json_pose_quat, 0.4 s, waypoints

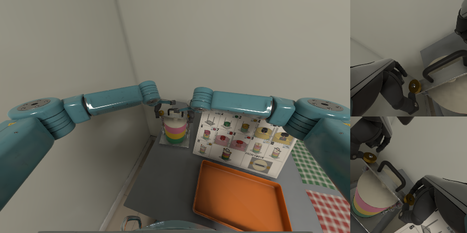R 549 -76 193, 0 0 -100, 100 -2 0, 13, tips 18 26 106, 18 65 107, 6 45 64. L 589 89 192, 0 0 -100, -99 -10 0, 29, tips 13 -16 107, 16 -78 108, 6 -43 74. Base. Head 0 46. Camera 133 1 629, 69 0 -72, 0 -100 0
{"right": {"position": [0.549, -0.076, 0.193], "rotation": [0.001, 0.714, 0.700, 0.001], "gripper": 0.013, "thumb": [0.018, 0.026, 0.106], "index": [0.018, 0.065, 0.107], "middle": [0.006, 0.045, 0.064]}, "left": {"position": [0.589, 0.089, 0.192], "rotation": [0.002, 0.743, -0.669, 0.000], "gripper": 0.029, "thumb": [0.013, -0.016, 0.107], "index": [0.016, -0.078, 0.108], "middle": [0.006, -0.043, 0.074]}, "base": [0.000, 0.000, 0.000], "head": [0.001, 0.803]}

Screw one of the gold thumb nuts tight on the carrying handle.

{"right": {"position": [0.549, -0.075, 0.193], "gripper": 0.010, "thumb": [0.018, 0.028, 0.105], "index": [0.018, 0.061, 0.106], "middle": [0.007, 0.045, 0.064]}, "left": {"position": [0.588, 0.088, 0.193], "rotation": [0.003, 0.742, -0.670, 0.000], "gripper": 0.020, "thumb": [0.017, -0.023, 0.106], "index": [0.017, -0.069, 0.108], "middle": [0.006, -0.043, 0.075]}, "head": [0.003, 0.803]}
